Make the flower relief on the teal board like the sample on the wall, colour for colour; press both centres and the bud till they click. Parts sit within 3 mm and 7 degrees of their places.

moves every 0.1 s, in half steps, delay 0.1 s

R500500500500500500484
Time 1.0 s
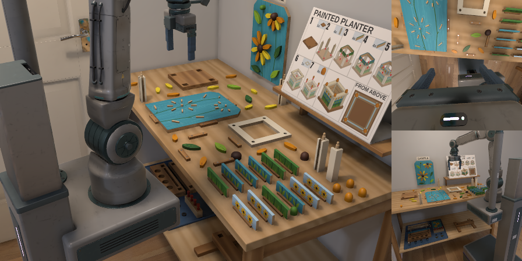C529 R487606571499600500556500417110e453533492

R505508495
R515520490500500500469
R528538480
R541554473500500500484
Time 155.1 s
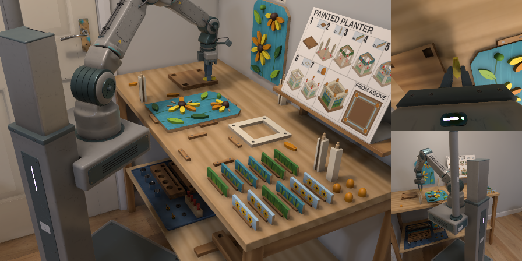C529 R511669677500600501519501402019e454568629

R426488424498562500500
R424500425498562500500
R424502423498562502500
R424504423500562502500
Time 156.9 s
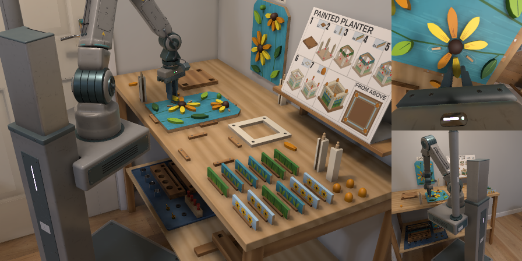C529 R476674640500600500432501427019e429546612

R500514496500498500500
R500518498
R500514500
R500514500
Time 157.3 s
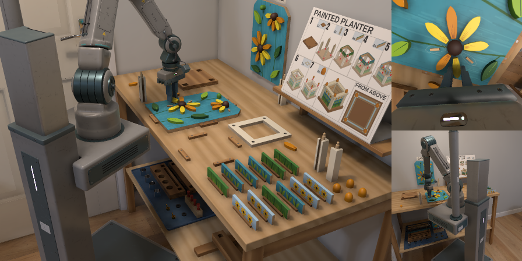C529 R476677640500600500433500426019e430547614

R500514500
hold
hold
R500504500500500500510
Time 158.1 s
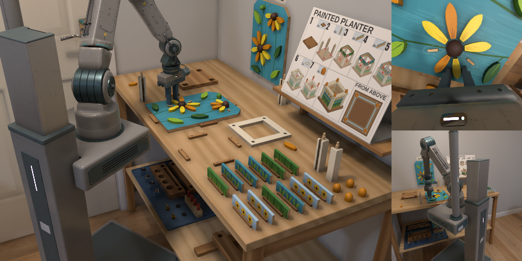C529 R475679640500600500433500426026e431548615

R500484500
R498468504
R488450516500494500500
R476442533500488500500
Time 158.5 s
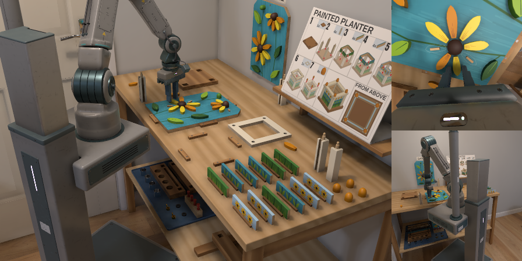C529 R475675640500600500433500426026e429547613

R458452555500472500500
R445470575500458500503
R438488584498446500500
R436496586498440500500
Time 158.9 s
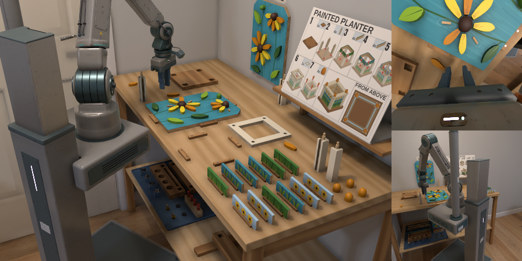C529 R466666652500600500451501413029e423544609

R436502586500440500500
R436502586500440500500
R436504584500440500500
R436504584500438502500
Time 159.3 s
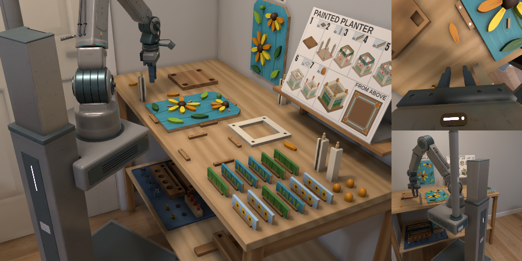C529 R453666670501600500492500400029e419547615

R436506584500440502500
R438506586502442500500
R439514582502450500500
R446522573500460500500e481538545
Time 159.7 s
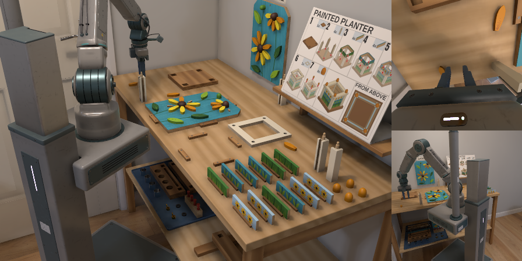C529 R440668687500600500534500406029e416552623

R462532553500476502500
R476536533502488502500
R490528513
R497516504
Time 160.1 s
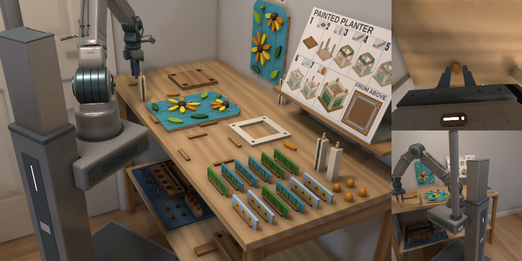C529 R433674697500600500548500412029e414560631

R500506500
hold
hold
hold
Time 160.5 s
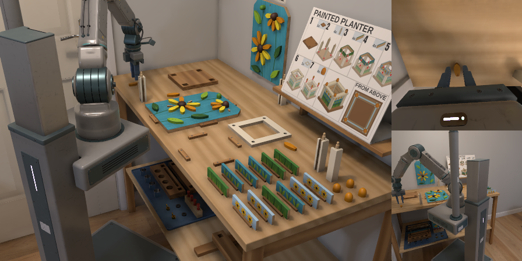C529 R433676697500600500548501412029e414561632

hold
R500508500
R502518500
R502528500
R502528500
R500524498
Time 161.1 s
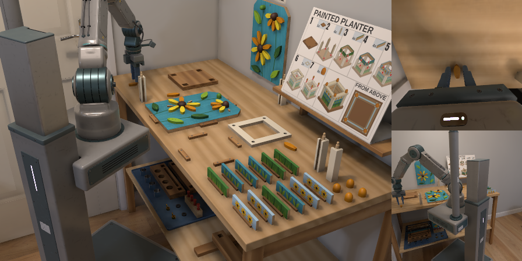C529 R433679697500600500548501412029e414562633

R500516500
R500508500
hold
hold
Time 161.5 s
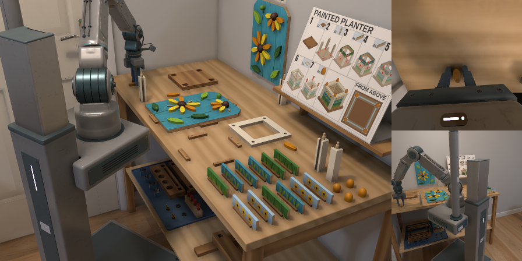C529 R433682697500600500548501412029e414564635

R500500500500500500471
hold
hold
hold
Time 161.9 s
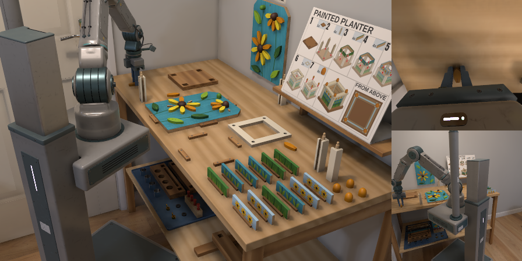C529 R433682697500600500548500412018e414564635

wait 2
R500482500
R502462498500502500500
R515438488500504500500
R531430474500508500500
R557438455500518500500
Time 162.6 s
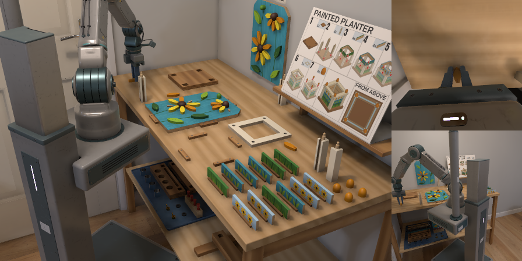C529 R434676696500600500547501412018e414560632

R575456436498528500500
R588478427498540500500
R592492424498550500500
R594500424500556498500
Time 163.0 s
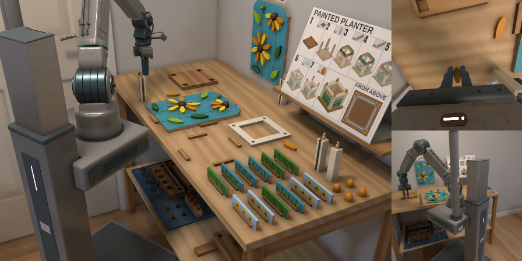C529 R448666685499600500529500404018e419552622

R592502424500556500500
R590502425500556500500
R592500424500556500500
R592500424500556500500
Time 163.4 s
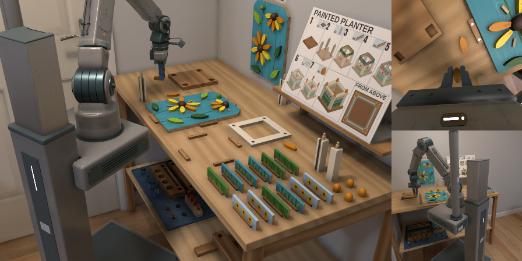C529 R467666670500600500490500400018e425549618

R592502424500556500500
R594502424498558500500e528506501
R592502424498556498500
R592502424500556498500
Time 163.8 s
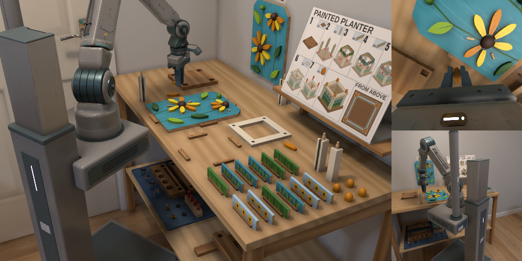C529 R485666654500600500452500412018e432549616

R592502424500556500500
R592502424500556500500
R592502424500556500500
R590502425500554500500
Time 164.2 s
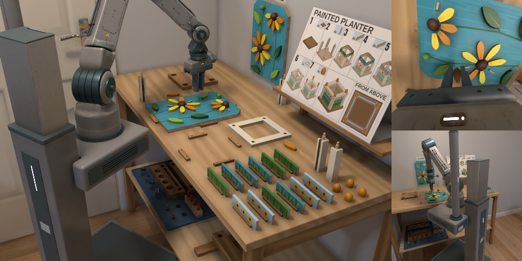C529 R504667639500600500421500438018e440551617

R592504424500548498500
R588510427500536498500
R579516434500526500500
R560524448500514500500
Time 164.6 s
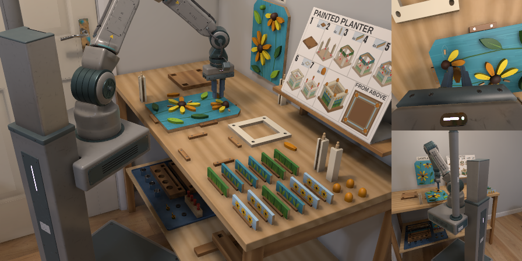C529 R522668624500600500405500468018e452556617

R540530467500506500500
R518526486
R507518495
R500508500
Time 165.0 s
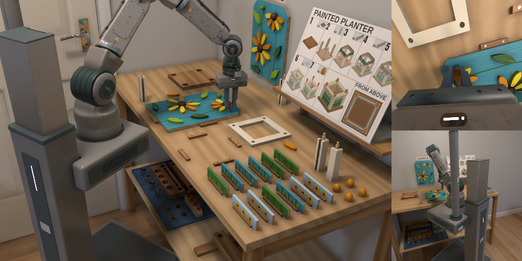C529 R532673616500600500403500475018e461561617

hold
hold
hold
hold
R500508500
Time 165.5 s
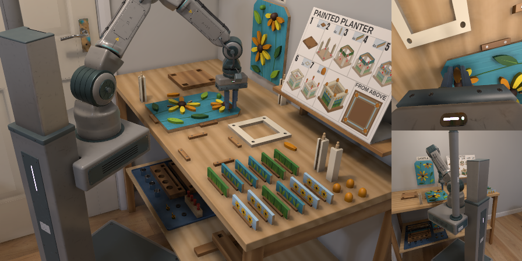C529 R532674616500600500403500474018e462562617

R498514500
R498518500
R498516500
R500514500
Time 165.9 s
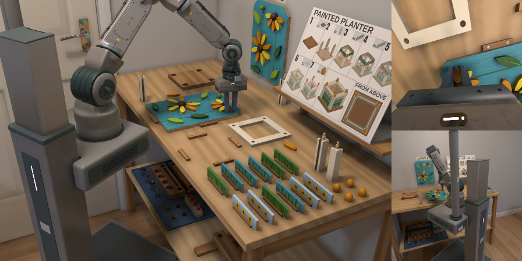C529 R531677616500600500403500474018e463563617

R502512500
R500510500
hold
hold
R500504500500500500510
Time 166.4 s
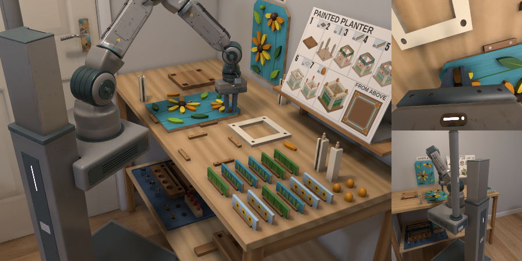C529 R532679616500600500403500474018e464564618

R500504500500500500505
hold
hold
hold
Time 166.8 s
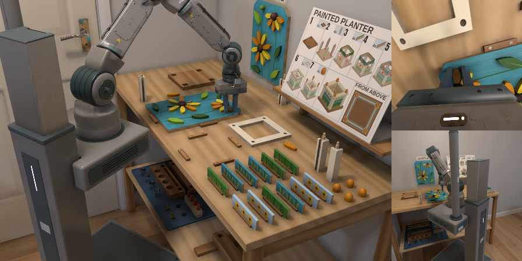C529 R531679616500600500403500474023e464564618

hold
R500490500
R500476500
R507458491
R519444476500498500500
